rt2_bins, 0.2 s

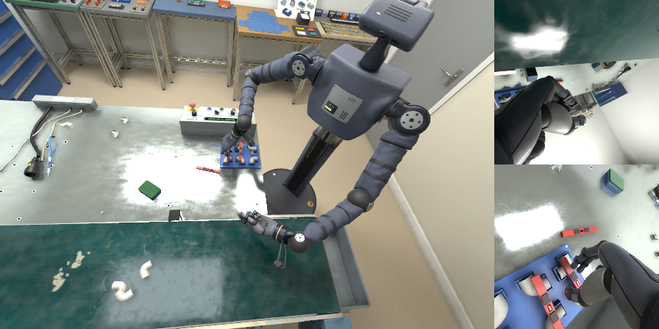R 367 -332 90, -31 -5 -95, 91 -29 -28, 32, tips 15 23 124, 24 70 125, 7 70 125, -10 40 65, -21 39 59. L 649 -6 265, 22 -91 35, -1 35 93, 0, tips 15 -36 125, 16 -58 126, 7 -44 74, -10 -40 66, -21 -40 59. Base. Camera 899 121 1011, -48 -30 -83, -67 73 13

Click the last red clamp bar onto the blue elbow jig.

0 158 121 129 143 136 177 170 128 128 128 128 128 128 128 128 128 128 128 128 128 128 129 128 128 128 128 128 128 255 128 128 128 128 128 128 128 128 128 128 128 128 128 128 128 128 128 128
